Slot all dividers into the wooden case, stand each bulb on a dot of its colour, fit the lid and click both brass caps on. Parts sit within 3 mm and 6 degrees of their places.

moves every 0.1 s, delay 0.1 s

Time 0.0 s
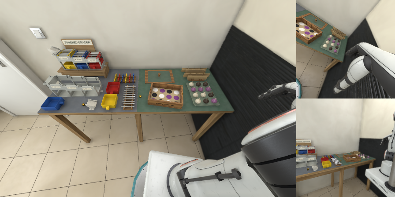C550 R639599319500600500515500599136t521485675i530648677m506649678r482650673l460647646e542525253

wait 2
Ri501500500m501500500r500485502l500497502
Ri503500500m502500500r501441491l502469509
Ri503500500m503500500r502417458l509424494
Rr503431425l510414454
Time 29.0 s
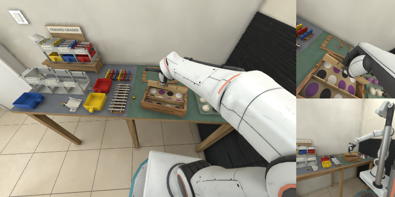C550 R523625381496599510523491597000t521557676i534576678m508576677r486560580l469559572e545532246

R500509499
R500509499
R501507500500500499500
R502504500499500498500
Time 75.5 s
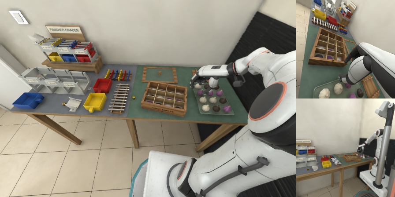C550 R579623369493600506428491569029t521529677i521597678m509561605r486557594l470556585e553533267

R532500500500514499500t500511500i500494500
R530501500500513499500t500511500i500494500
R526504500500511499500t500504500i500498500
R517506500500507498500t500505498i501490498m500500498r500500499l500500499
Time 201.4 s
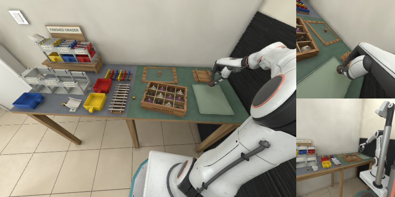C550 R600620384499600509470491595000t521553676i523580678m509564589r485560580l469559572e554534269

R439500462499492501500
R439500462499492502500
R440500463499492502500
R439500463498492502500
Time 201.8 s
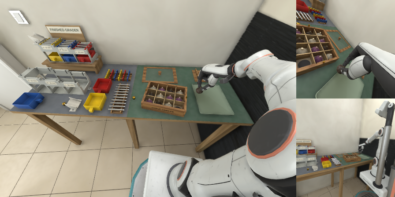C550 R574620368498600510459490591000t521553676i523580678m509564589r485560580l469559572e540532250

R442500464498492501500
R447500467498493501500
R457501473499494502500
R469504481499495502500
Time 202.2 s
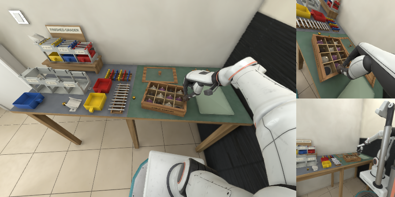C550 R552620354497600509451491586000t521553676i523580678m509564589r485560580l469559572e532536231

R483509490
R493509496
hold
hold
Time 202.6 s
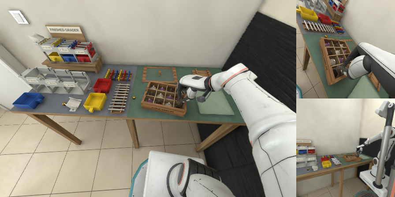C550 R547623351496600508449491585000t521553676i523580678m509564589r485560580l469559572e531536228

hold
hold
hold
R501505500
R501511501
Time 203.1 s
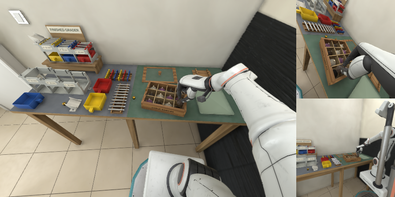C550 R547623351496600508449491585000t521553676i523580678m509564589r485560580l469559572e532536229

R501521501
R500527500
R500527499
R500523499
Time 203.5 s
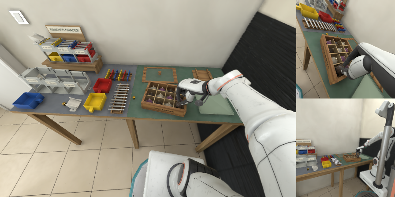C550 R547633351496600507449492585000t521553676i523580678m509564589r485560580l469559572e533535233

R500516500
R500511500t501508498i501492498
R501505500t500503499i500497499
Rt500499500i500501500
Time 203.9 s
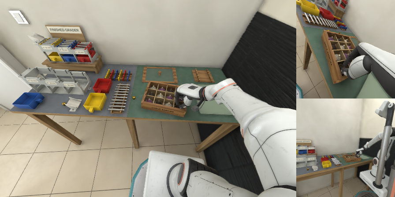C550 R547640351496600507449491585000t521552676i523580678m509564589r485560580l469559572e534534235

R500500499t500499500
Rt500498500i500502500
Rt500499500
hold
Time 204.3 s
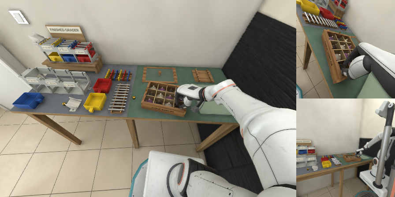C550 R547640351496600508449491585002t521550676i523582678m509564589r485560580l469559572e534534235

hold
R500493500
R501485500r501500500l499500500
R501476502m500498504r501499502l500498503
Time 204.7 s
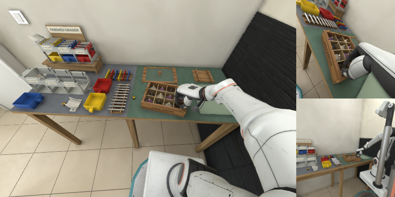C550 R547637351496600508449491585002t521550676i523582678m509564589r486560580l468559572e534535234

R502471507t500497500i499504500m500499506r501495505l500499505
R504477519t500491500i498509500m500499511r500498509l501497508
R508485534t501486501i499514500m499499509r499499506l501499505
R511490549t500489501m499501506r499500504l501501504
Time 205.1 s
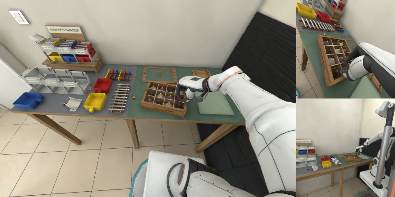C550 R549627359496600507449491585014t521542676i522591678m509562599r486557588l469556580e536534239

R513490557m500500503r500500503l501500502
R512491555t500498500m500500503r500500503l500500502
R510492547m500500503r500500503l500499502
R507494532m500500503r500500503
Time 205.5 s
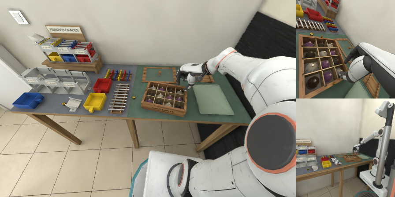C550 R554623382495600506448493585023t521536677i522598678m509562603r486557591l469557582e545532259

R505496519t500499500l501499501
R502498508l501499501
Rl501499501
R500499499
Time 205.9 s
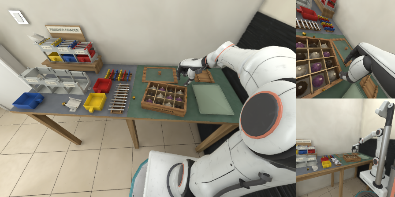C550 R555623387495600507449492585023t521535677i522598678m509562605r486557593l470556584e546533264

hold
hold
hold
R503502497t500506500i499495500
R505506494t500512500i500489500
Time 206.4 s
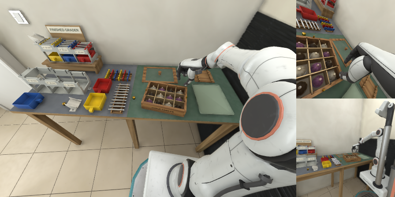C550 R555623387496600507449491585022t521536677i522597678m509562605r486557593l470555584e546533263

R509511491t500512500i500488500
R511515489t500503499i500497499
R509513492t501507498i501493498m500500497r500501497l500501498
R504510495t500499500i500499500m499500500r500500501l501500500
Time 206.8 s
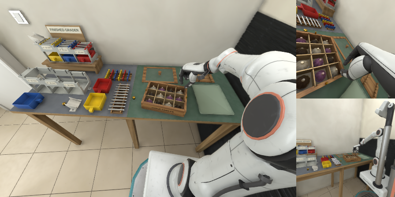C550 R559629384495600508449491585006t521547676i522587677m509562605r486557593l470556584e547533263

Rt500504500i500495500m500499499r500500499l501500500
Rt500506498i501493498m500500496r500501496l500500497
Rt501511497i502489497m500500495r500500496l501500496
R501500499t500498501i500502501m500500502r500500502l500500502
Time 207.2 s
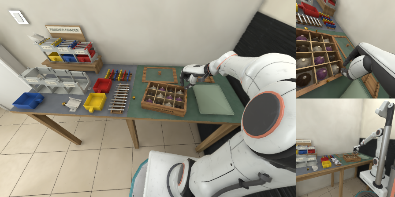C550 R559630383496600508449491585000t522554674i523578675m509562600r486558589l470556581e547533263

Rt500499501i500502501m500500503r500500502l500500502
Rt499493502i498508502m500500503r500500503l500500503
Ri499504501m500500502r500500502
hold
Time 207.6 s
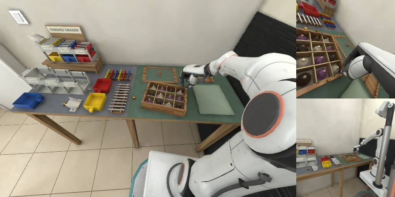C550 R559630383496600508449491585002t521550676i522583678m509562604r486557593l470556584e547533263

hold
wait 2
R495504498
R491509497
R490514497
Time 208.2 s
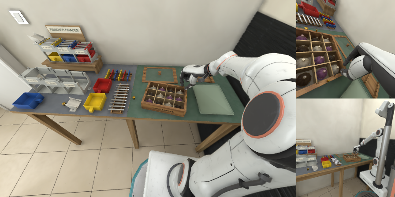C550 R558631383496600507449491585003t521548676i522584678m509562605r486557594l470556584e546533263

R491515497
R494515498
R499511499t500502500i500498500
R500508499t500504500i500496500
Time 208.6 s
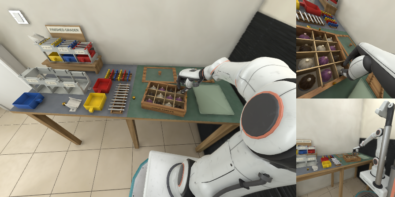C550 R555638382496600507449492585003t521548676i522584678m509562605r486557594l470556584e547533264

R501505499
Rt500504500i500496500
Rt500499500i500499500
R500500499t501503499i501496499m500500499r500500499l500500499
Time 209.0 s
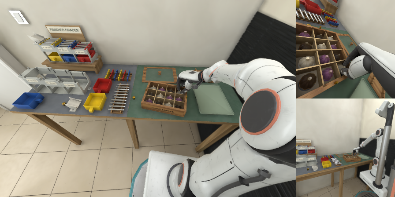C550 R555640382496600508449491585000t521552677i523581678m509562605r486557594l470556584e547533265

Rt501508497i502491497m500500496r500500496l500500496
Rt501512496i502489496m500499495l501501496
Rm500500495r500500496l501501496
R500499500t501511497i501489496m500500495r499500496l501501496
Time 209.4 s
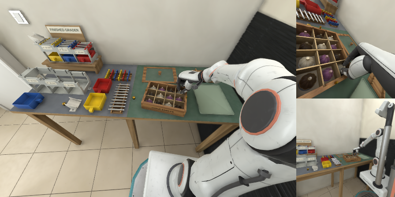C550 R555640382496600508449491585000t521553676i523579678m509561601r486557590l470556581e547533265

R500495500m500500496r499500496
R500490499m500500496r500501496l500501497
R500483499m500500496r500501496l500501497
R500477500
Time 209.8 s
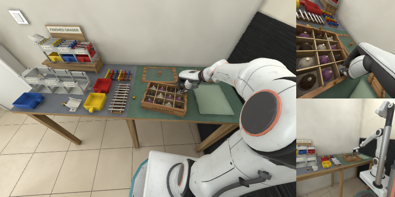C550 R555637382496600507449491585000t521553676i523579678m509562596r486558585l470557576e546533263

R500472500m500500496r500501496l500501497
R500472499500499500500
R500477499m500501496r500502497l500501498
R500485499
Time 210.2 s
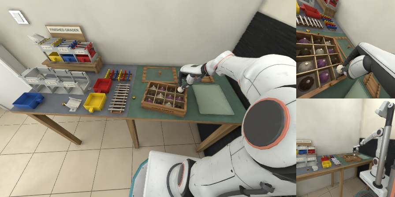C550 R555626382496600508448491585000t521553676i523579678m509562592r486559581l469559573e545532259

R500494499
R500498500m500501499r499502499
hold
hold
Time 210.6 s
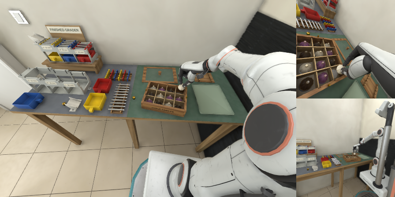C550 R555623382496600508448491585000t521553676i523579678m509564589r486561579l469559572e545532259

hold
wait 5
R500504498
R500510498
R500520498
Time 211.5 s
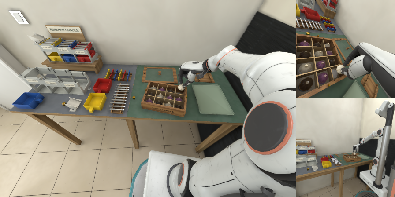C550 R555625382496600508448491585000t521553676i523579678m510564589r486561579l469559572e545532260

R500527498
R501527499
R501522499
R500516499
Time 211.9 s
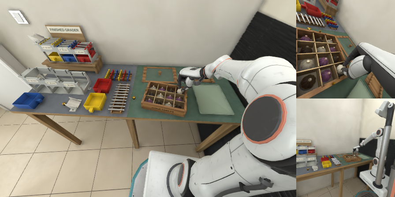C550 R555636382495600507448491585000t521553676i523579678m510564589r486561579l469559572e546533264

R500511499t501508498i501492498
Rt500503499i500497499
R500501499t500499500i500501500
hold
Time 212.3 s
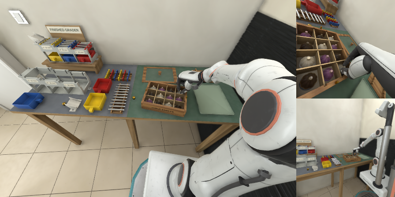C550 R555640382495600508448491585000t521552676i523580678m510564589r486561579l469559572e547533265

Rt500498500i500502500
Rt500498500
hold
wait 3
R500494499
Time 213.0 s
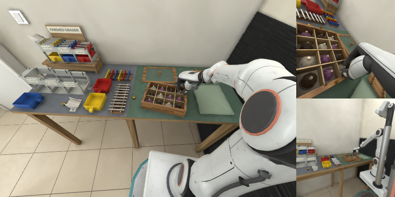C550 R555640381496600508448491585002t521549676i523582678m510564589r486561579l469559572e547533265

R500488499
R501478500i499501500m500498504r501498503l500498503
R500471502t500498500i499504500m500497506r501499505l500499505
R500468508t501492500i499509500m499498511r501496506l501496505
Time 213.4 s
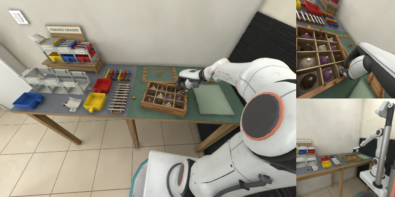C550 R555633382496600508448491585002t521549676i522583678m510563591r486560581l469558574e546532261

R500473514t500486500i499514500m499501507r500498508l501498507
R501481514m500500504r499500506l500500505
R500489510m500500503r499500505l501501504
R500494504500501500500m500500503l501500502
